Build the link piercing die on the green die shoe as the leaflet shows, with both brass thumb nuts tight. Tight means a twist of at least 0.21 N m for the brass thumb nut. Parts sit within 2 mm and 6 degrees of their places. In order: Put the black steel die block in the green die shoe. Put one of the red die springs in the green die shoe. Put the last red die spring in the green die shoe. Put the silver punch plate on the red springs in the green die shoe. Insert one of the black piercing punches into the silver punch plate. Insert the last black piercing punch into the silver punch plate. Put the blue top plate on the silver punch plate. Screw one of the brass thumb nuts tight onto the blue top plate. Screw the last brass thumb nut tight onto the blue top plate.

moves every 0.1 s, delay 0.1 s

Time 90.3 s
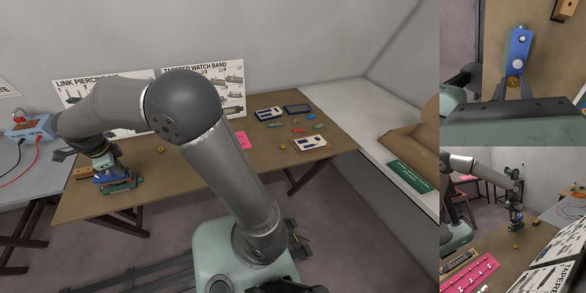C551 R403621316500600500466500594026e483529289

R500500500500511500500
hold
R500500500500496500500
R500500500500476500500
R500500500500456500500
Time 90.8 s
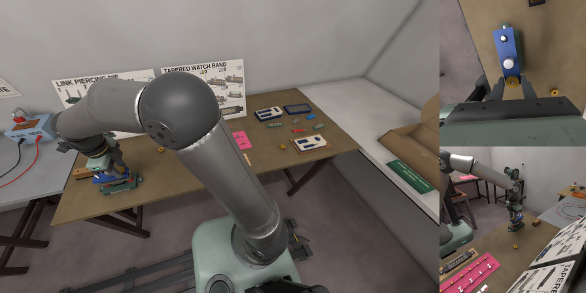C551 R403621316500600500477500597035e483529289

R500500500500447500500e504502513
R500500500500445500500
R500500500500445500500
R500500499500445500500
R500501500500446500500
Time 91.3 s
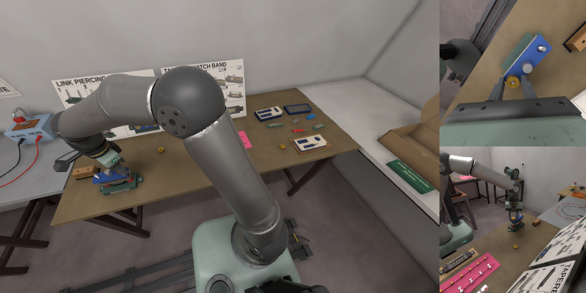C551 R403620316500600500402500522035e485530295

R500501501500446500500
R500500500500445500500
R500499500500445500500e504504515
R500500500500446500500
R500500500500446500500
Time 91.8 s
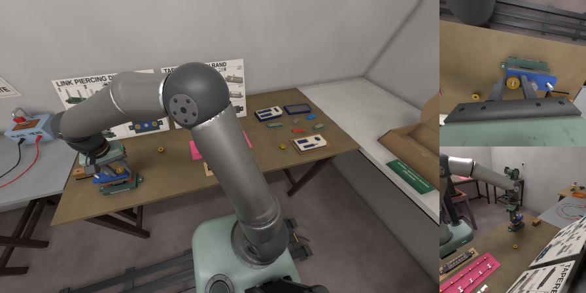C551 R403621316500600500425500434035e487532302

R500500499500445499500
R500501501500445499500
R500500501500446500500
R500500499500446500500e505508518
R500500499500445500500
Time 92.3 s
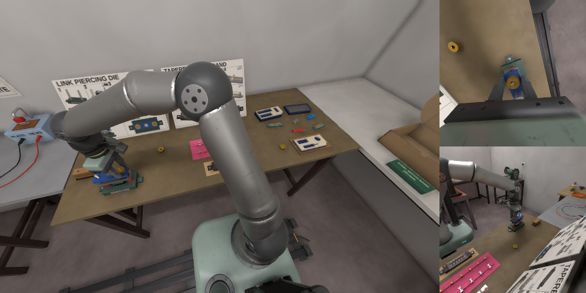C551 R403621316500600500519500402035e489535310

R500501501499445500500
R500500500500446500500
R500500500500446500500
R500500499500445500500
R500500501500445500500e502514520
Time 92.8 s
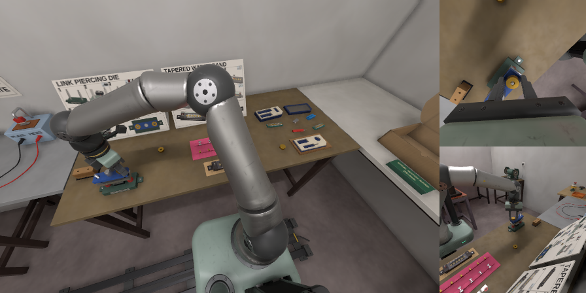C551 R403620316500600500595500467035e491541319

R500500500500446500500
R500501500500446500500
R500501500500445500500
R500500500500449500500e501517517
R500500500500469500500
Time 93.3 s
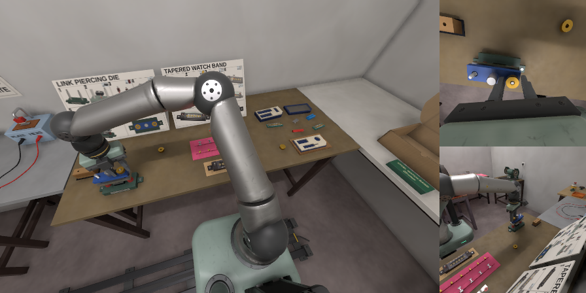C551 R403621316500600500576500565035e492549329

R500500500500490500500
hold
R500500500500500500483
hold
hold
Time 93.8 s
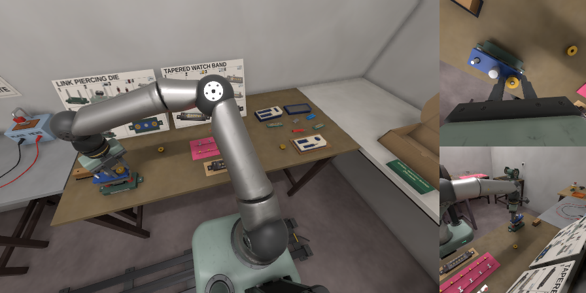C551 R403621316500600500563500578027e492550330

hold
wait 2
R500500500500524500500
R500500500500547500500
R501500500500554500500
R501500501500555500500
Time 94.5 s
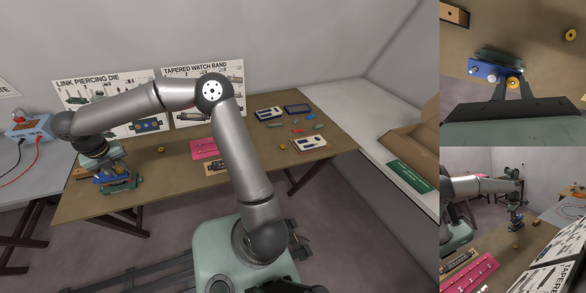C551 R403621316500600500590500543027e492545325

R501500501500555500500e498487484
R501500501500555499500
R501500501500555499500
R501500501500555499500
R501500501500555499500
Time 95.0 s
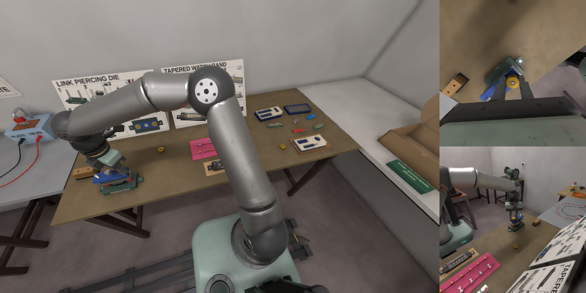C551 R403621316500600499582500443027e490538315

R501500501501555499500
R501500500501555499500e497492485
R501500500500555499500
R501500500500555500500
R501500500500555500500
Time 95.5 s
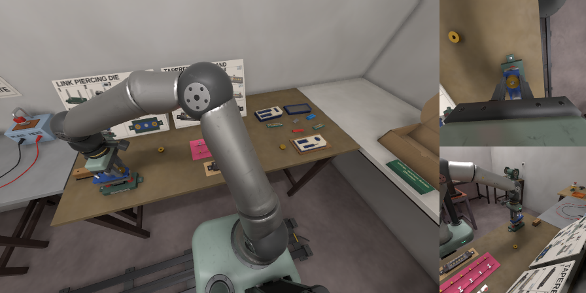C551 R403621316500600500492500400027e488533306

R501500500500555499500
R501500500500555499500
R501500500500555500500
R501500500500554500500
R501500500500554500500
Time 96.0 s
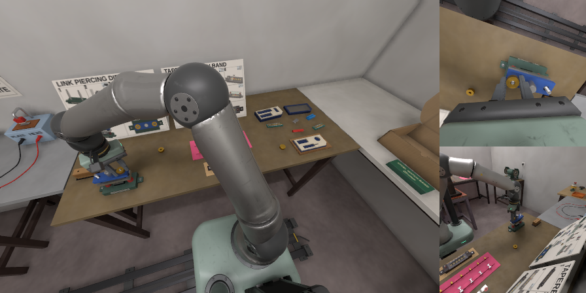C551 R403621316500600500410500457027e486531298

R501500500500555499500
R501500500500555499500e497499491
R501500500500555500500
R501500500501554499500
R501500500501554499500
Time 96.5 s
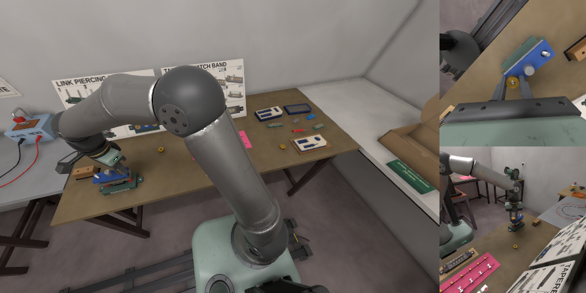C551 R403621316500600500418500557027e484530292

R501500500500555500500
R501500500500551500515
R501500500500531500509
R500500500500511500500
hold
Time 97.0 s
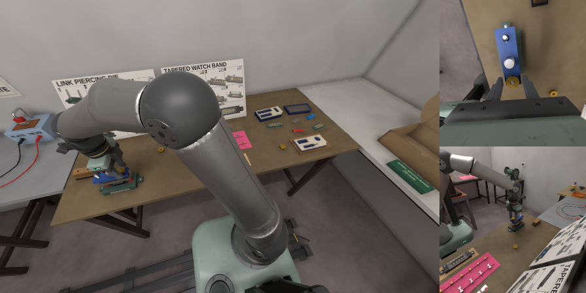C551 R403621316500600500483500599036e483529288

R499500500500495500500
R500500500500476500500
R500500500500456500500
R500500500500447500500
R500500500500445500500e504502513
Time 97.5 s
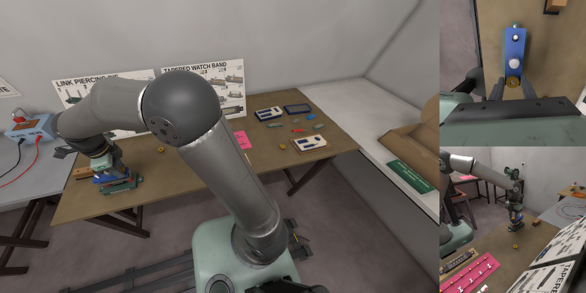C551 R403621316500600500442500582036e484529291

R500500500500445500500
R500501500500446500500
R500501499500446500500
R500500500500445500500
R500499500500445500500
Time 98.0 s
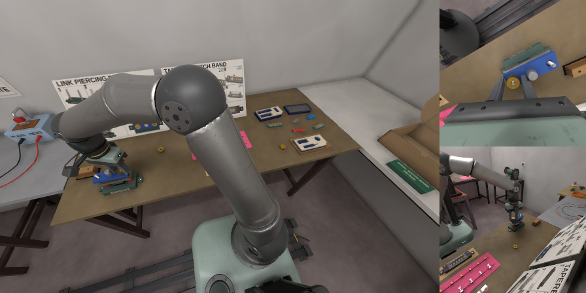C551 R403621316500600500400500491036e486530297

R500500500500446500500
R500500500500446500500e504505516
R500500500500445500500
R500500501500445500500
R500501500500445499500
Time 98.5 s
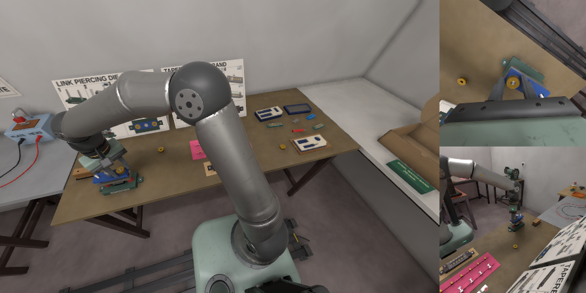C551 R403621316500600500458500409036e488533305

R500500500500446500500
R500500500500446500500
R500500500500445500500e503509519
R500500500500445500500
R501500500500446500500
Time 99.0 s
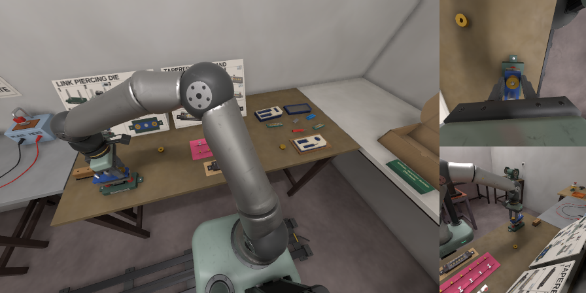C551 R403621316500600500558500418036e490537314

R500500499500446500500
R499501500500445500500
R500500500500445500500e502515520
R500500500500446500500
R500500501500446500500
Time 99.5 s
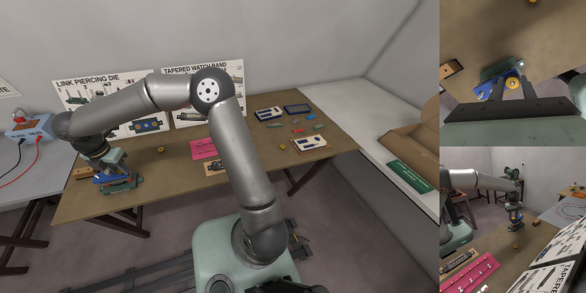C551 R403621316500600500600500509036e492544324

R500500500500446500500
R500501500500449500500
R500501499500468500500
Re499506505
R500500500500499500500
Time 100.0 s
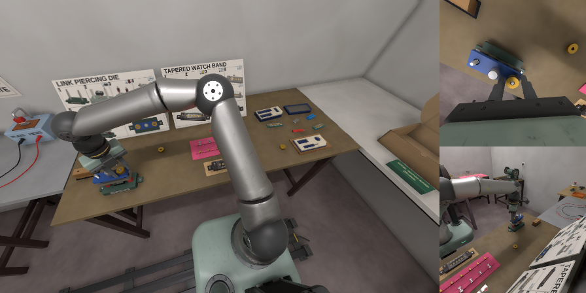C551 R403621316500600500563500578036e492550330

R500500501500500500482
hold
hold
hold
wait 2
R500500500500523500500
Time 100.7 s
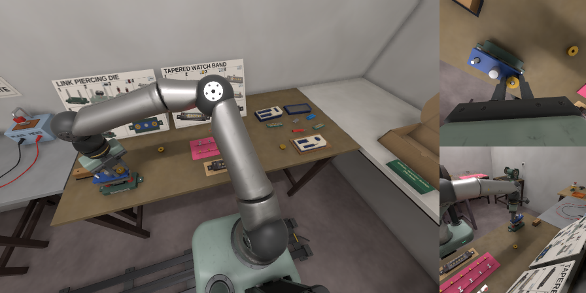C551 R403621316500600500563500578027e492550330

R500500500500545500500
R500500501500552500500
R501500501500552500500
R501500501500553500500e499487484
R501500501500553499500
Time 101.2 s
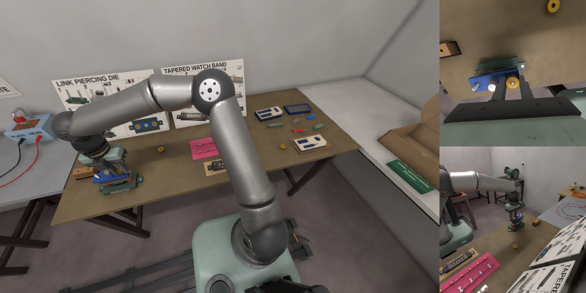C551 R403621316500600500600500496027e491542322

R501500501500553499500
R501500501500553499500
R501500501501553499500
R501500501501553499500e497491485
R501500501500553499500
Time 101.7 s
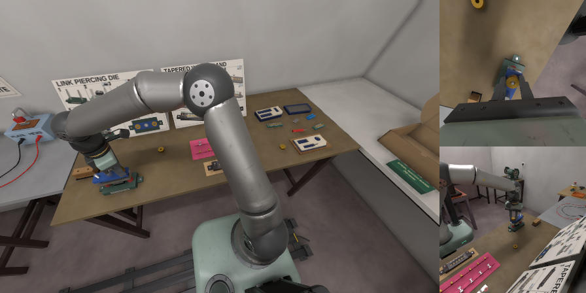C551 R403621316500600500550500414027e490536312

R502500501500552499500
R502500500500552499500
R502500500500553499500
R502500500500553499500
R502500500500552499500
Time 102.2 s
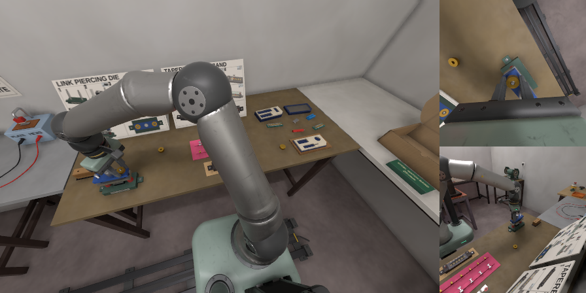C551 R403621316500600500454500411027e488533304

R501500500500552499500
R501500500500552499500
R501500500500548500500
R501500500500543500500e499498493
R501500500500541500500
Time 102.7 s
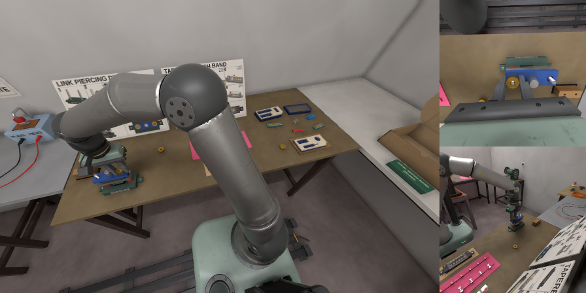C551 R403621316500600500401500483027e486531298

R501500500500541500500
R501500501501542499500
R501500501500542499500
R501500500500542500500
R501500499500540500500
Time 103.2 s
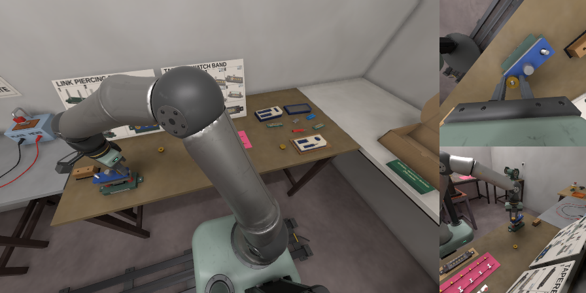C551 R403621316500600500422500563027e484530293

R500500499500525499500
R501500500
hold
hold
hold
R501500500500501500514
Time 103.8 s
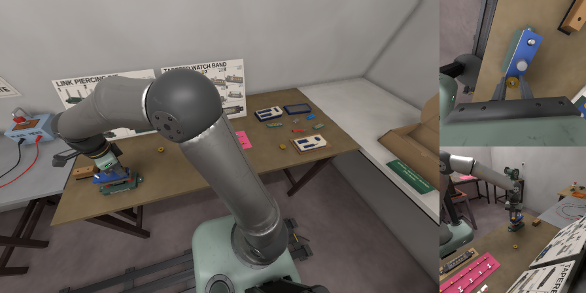C551 R403621316500600500432500573026e484530291

R501500500500501500509
hold
hold
R499494500
R499484500
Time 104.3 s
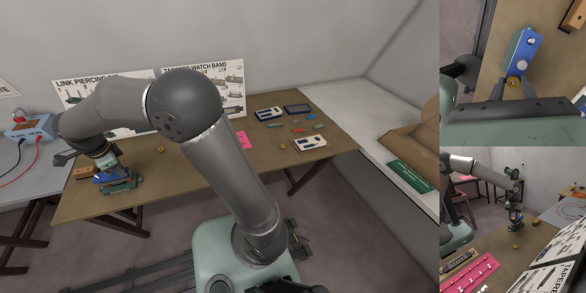C551 R403620316500600500433500574035e484529291

R502481503500496500514
R506485510500491500500
R509493518500487500500
R511501522500484500500
R512505523500482500500
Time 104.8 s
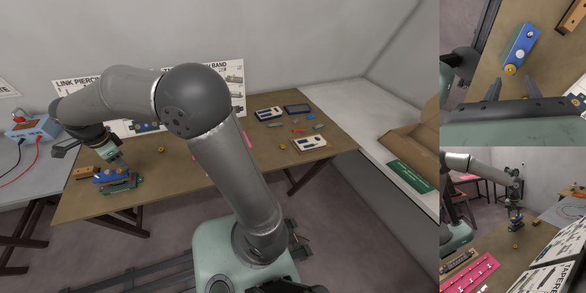C551 R407614323500600500420500560049e487528293

R512507523500482500500
R512508524500482500500
R512508524500482500500
R512508524500482500500
R512509524500482500500
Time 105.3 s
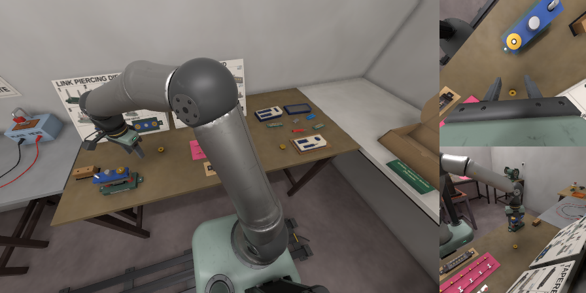C551 R413618336500600500404500529049e490529299

R512509523500482500500
R512509523500481500500
R512510524500481500500e506505517
R512511524500482500500e506506517
R512512523500483500500e505506515
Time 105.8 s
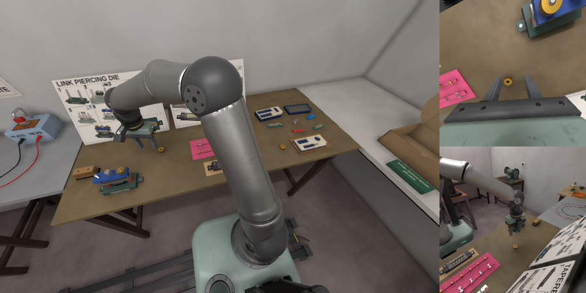C551 R420624349500600500400500494049e493532307

R510513520500485500500e504506514
R508514515501488500500
R504515509501493500500
R502512504500497500500
R501507502
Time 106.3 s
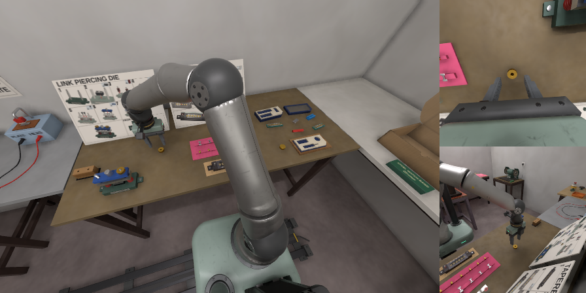C551 R424632356500600500403500475049e494535313

hold
hold
hold
hold
R500508501
R499517501
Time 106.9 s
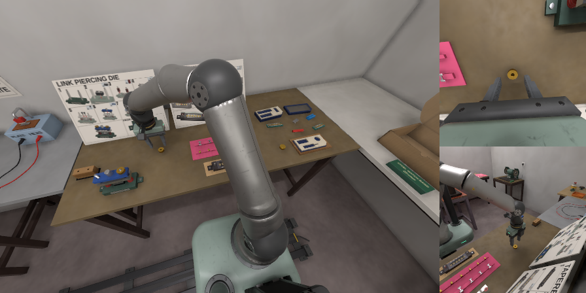C551 R424633357500600500403500475049e493536314

R499520501
R500518501
R500515501
R500511500
R500506499
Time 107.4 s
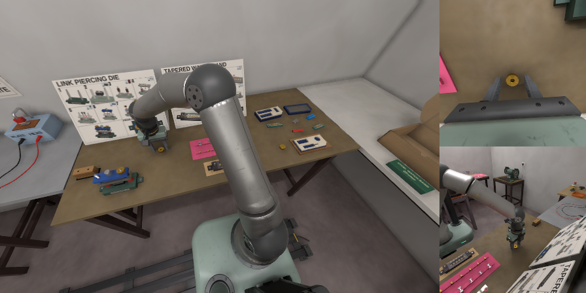C551 R423642357500600500403500475049e491539316

hold
hold
R500500500500500500460
R500500500500500500460
R500500500500500500460
hold
